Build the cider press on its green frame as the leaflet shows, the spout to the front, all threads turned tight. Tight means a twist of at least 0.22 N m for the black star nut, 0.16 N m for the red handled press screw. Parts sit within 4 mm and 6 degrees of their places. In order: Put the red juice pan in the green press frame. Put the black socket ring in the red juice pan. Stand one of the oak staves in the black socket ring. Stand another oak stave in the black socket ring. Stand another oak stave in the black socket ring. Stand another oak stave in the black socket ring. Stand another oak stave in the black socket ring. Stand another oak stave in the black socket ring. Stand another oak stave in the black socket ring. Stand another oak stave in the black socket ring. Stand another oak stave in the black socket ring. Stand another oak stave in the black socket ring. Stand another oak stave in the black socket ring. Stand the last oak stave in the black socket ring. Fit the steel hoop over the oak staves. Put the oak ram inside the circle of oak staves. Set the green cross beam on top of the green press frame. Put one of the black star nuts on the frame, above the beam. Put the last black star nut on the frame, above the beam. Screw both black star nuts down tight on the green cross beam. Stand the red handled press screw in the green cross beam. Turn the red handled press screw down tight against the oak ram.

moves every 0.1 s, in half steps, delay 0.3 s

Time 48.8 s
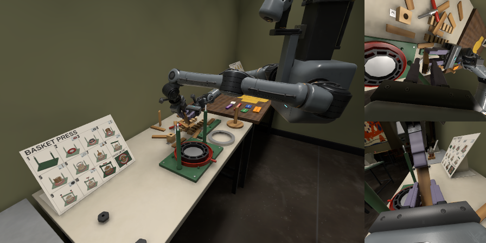C526 R501619512452511413412500548028e598580606 L498610506528581552539441571030e548547435

hold
hold
hold
hold
R500500500500500500517
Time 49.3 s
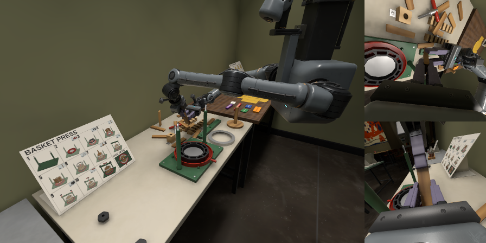C526 R501619512452511413412500548028e598580606 L498610506528581552539441571011e548547435

hold
hold
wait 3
R501500504
R509500523501500496500
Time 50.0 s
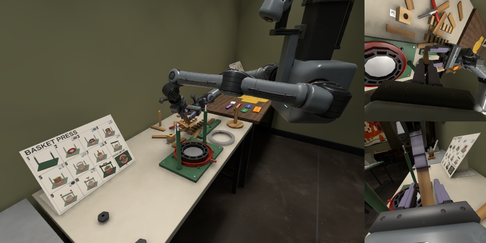C526 R501619512452511413412500548044e598580606 L498610506528581552539441571011e548547435

R515500544501502487500 L499500496
R510504547503504477500 L502504481493500504500
R500510537504504469500 L504508460486502509500e491484457
R490512529505506464500 L503510436480504512500e489476437
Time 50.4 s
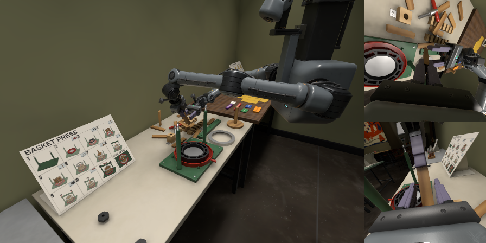C526 R502619515452512413413502549045e599579607 L498610506528581552539441571011e548547435

R489514527505508464500 L503514418475504516500e492474432
R492512528505508464500 L504516413473504518500e498462435
R492514530507510466500 L506516413471506516500
R492512530507512466500e492480500 L506516413471506516500
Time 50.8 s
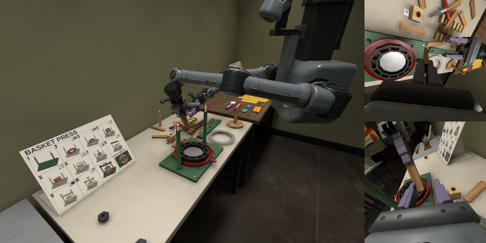C526 R502621523453526416418521553045e602575610 L498612495522588541544453577011e547544427

R490512531505512466500e489478498 L506516411471504516500
R492514528505512466500 L506516411471504516500
R494514528507514466500 L505514417471504516500e510470471
R492512530507516468500 L503524438478504513500e509472486
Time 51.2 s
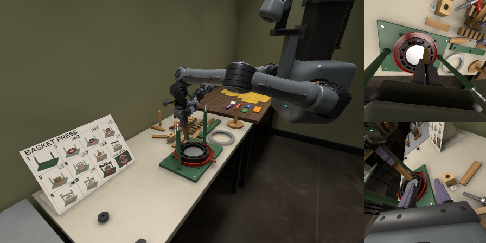C526 R500624530455542421431539560045e601571610 L499616476511597520552477582011e547536414

R493512532507516468500 L502532461487502507500
R493512532508516470500 L502524481493502504500
R492512530508518470500
R492514530508520470500 L500500500500500500500
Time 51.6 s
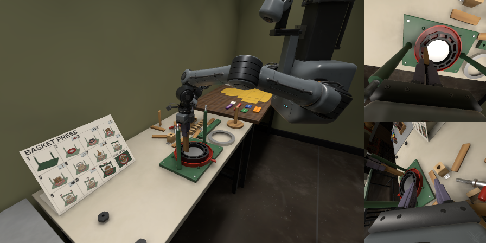C526 R498627536459556428449552569045e598567609 L500621460501600502555498583011e549530407

R490512531510520471500
R492512530510520471500
R492510530510522471500
R493512532511524473500
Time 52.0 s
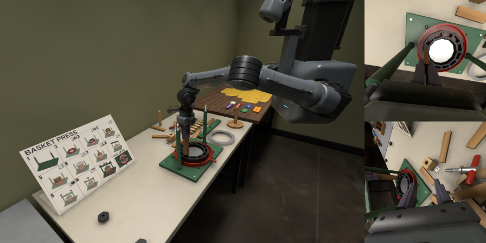C526 R497629543464569437473557578045e595565607 L500623459500600500556500583011e549531406

R493512532511524475500
R495512532511524475500
R492510530511524475500
R493510532511526475500
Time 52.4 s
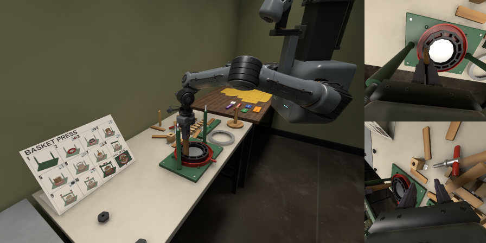C526 R495632550470580448498554584045e589562604 L500623459500600500556500583011e549531406

R493510532511526477500
R493510532514526479500
R495510532514526479500
R495510532514528481500
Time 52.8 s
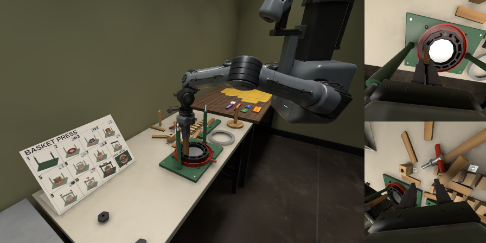C526 R494634558477589460525545586045e583560599 L500623459500600500556500583010e549531406

R493510532515528483500
R493510532515528483500
R493510532515528483500
R492510530517530484500e466482456
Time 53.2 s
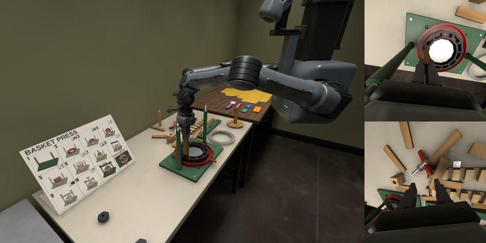C526 R492636565484595474548531582045e576558593 L500623459500600500556500583010e549531406

R495510532517530486500e470474453
R495508534518528488500e471482449
R493510532518528488500
R495526524514522491500
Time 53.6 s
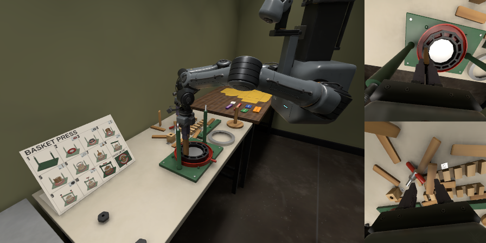C526 R491639572492599488568514572045e569556584 L500623459500600500556500583010e549531406

R499538515509514494500
R500528508
R498510502502502500500
hold
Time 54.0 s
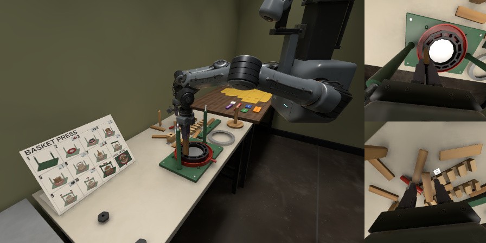C526 R489643578499600499581501559045e562555573 L500623459500600500556500583010e548531406

hold
R502516500 L500512500
R502534500 L500526500
R500542500 L502530500
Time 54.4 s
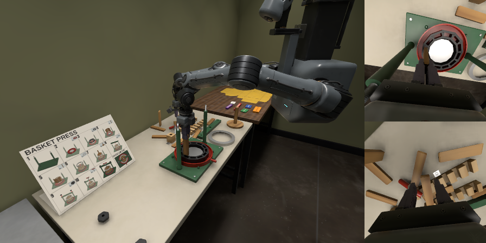C526 R489645578500600501582500557045e561558570 L500623459500600500556500583010e549531406

R498540498 L502530500
R500540498 L500532500
R500536498498502500500 L500532500
R500522500 L500520500
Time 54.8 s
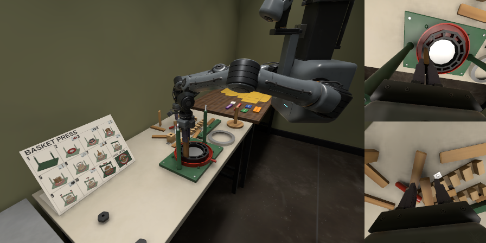C526 R489651578500600501582500557045e560561569 L501627459500600500556500583010e548533406

R500508500500500500500 L498506500
hold
R500500500500500500460
R500498500500500500460
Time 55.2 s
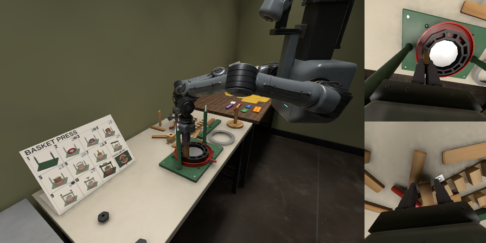C526 R489658578500600500583500556045e559566567 L501633459500600500556500583010e547537407

R500500500500500500460
R500500500
R500500500500500500460
hold
hold
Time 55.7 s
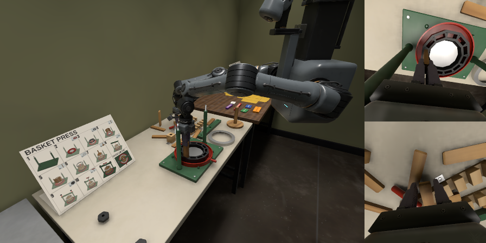C526 R489659578500600500582500557034e559566566 L500633459500600500556500583010e547537407

hold
hold
hold
hold
L500502500500500500513
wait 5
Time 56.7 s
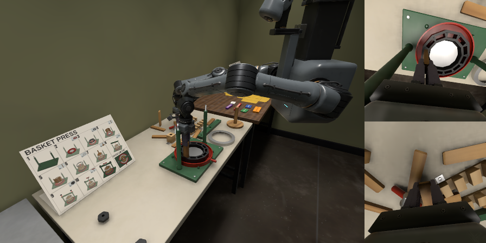C526 R489658578500600500582500557028e559566566 L500633459500600500556500583013e547537407

R500484498 L501482504502500500506
R501456496498502498500 L500452510504498499500
R506440489490508500500 L499436533510492500500
R511442477480516500500 L500442566520486498500
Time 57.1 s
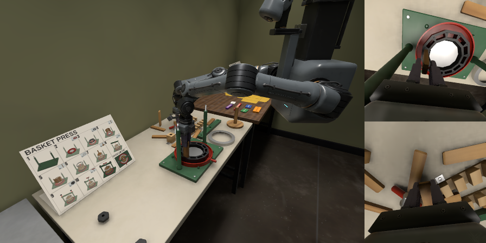C526 R489658578500600500582500557028e559566566 L500633459500600500556500583023e547537407

R518450472473522500500e530468553 L502448587528482496500
R520456467473524498500e528468547 L504450593531480493500
R517456466472522496500e525476540 L501450592531480493500
R517456464471522496500e526482537 L499450592531480491500e498508509
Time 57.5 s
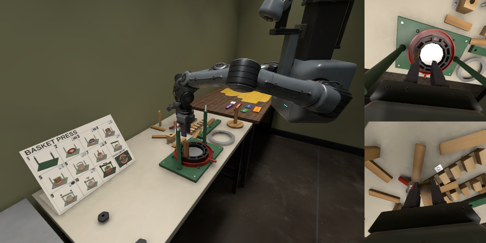C526 R491646574499600490587506549028e562560573 L501620469501599511549490586029e548533406

R517456466471522496500e529482539 L502448594531480491500
R516456468470522494500e526488535 L500448596530480489500
R518460468472522492500e526498527 L501452592530482487500
R517456466472520492500 L501448592532482487500
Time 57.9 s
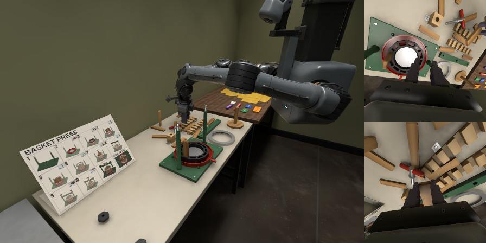C526 R495636567498595470594512531028e568554583 L501609490503594534534467588029e548535408

R515454466472520492500 L501448590532482487500
R516454468471520490500e528496527 L500450588530484487500
R518456470471518488500 L500454578526486488500
R516456470473516487500 L501466561520490490500
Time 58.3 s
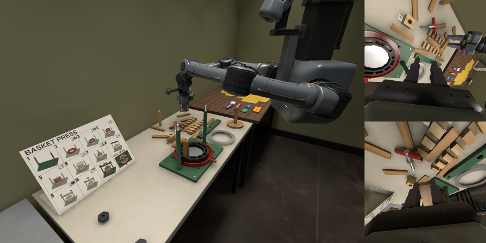C526 R498627559496587451599511513028e574553591 L501598510505583556518445581029e546538412

R515464472478514490500 L500478537513494493500
R510470478482510492500 L499490515
R506482489489506494500
hold
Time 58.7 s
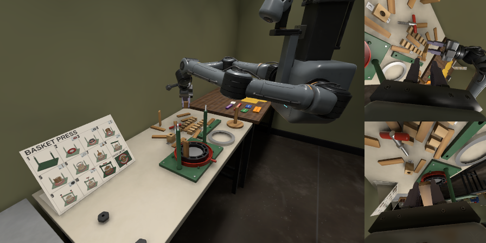C526 R502618553496577436600505499028e580553596 L501589524505573569506431572029e546543417

R502498498498500500500 L500500500
hold
hold
L503516516502500500500
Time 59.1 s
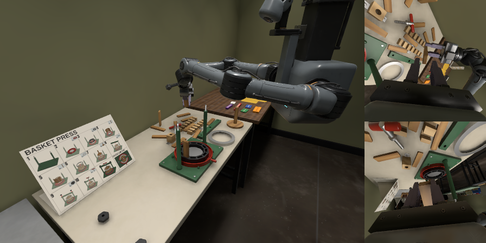C526 R503614550495571430600500493028e582554598 L501588526505571570505429571029e546543418

L505534532
L506540538
R500500502 L503532532
L500518518
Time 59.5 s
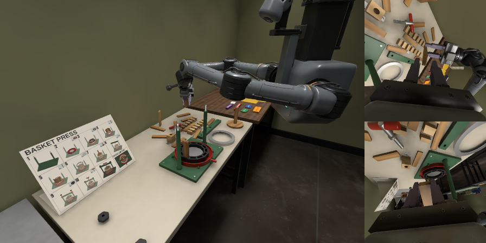C526 R503614550495571430600500493028e582555599 L502591529506570571504429570029e546544419

L499506506
hold
L500500500500498500470
hold
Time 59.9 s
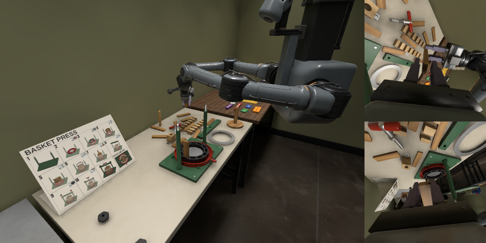C526 R503614550495571430600500493028e582555599 L502596534506570571504429570029e546548425

hold
hold
hold
hold
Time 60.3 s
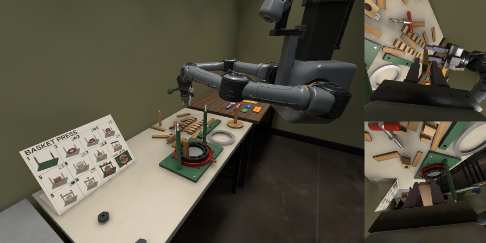C526 R503614550495571430600500493028e582555599 L502596534505570571504429570027e546548425

R498500500500500500517
hold
hold
hold
